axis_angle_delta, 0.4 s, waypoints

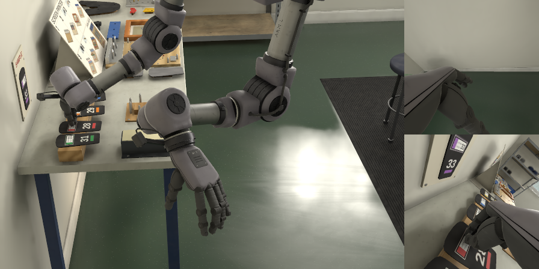R 375 -459 59, -3 -1 -100, -44 -90 2, 0, tips 15 40 124, 21 53 126, 5 52 125, -12 41 61, -27 39 55. L 463 377 258, 19 7 -98, 18 -98 -4, 96, tips 15 12 123, 26 -105 124, 5 -106 125, -16 -106 122, -40 -102 103. Base. Camera 980 1209 1040, -47 -71 -52, -83 56 -1

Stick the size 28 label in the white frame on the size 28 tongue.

right position: -0.4 0.5 -1.0; rotation: -0.87 0.50 0.00 6.5; thumb: 0.0 -0.2 0.0; index: 0.0 0.1 0.0; middle: 0.0 0.1 -0.1; ring: 0.0 0.0 0.0; little: 0.0 0.0 0.0
left position: 0.0 0.0 0.0
base: 0.0 0.0 0.0
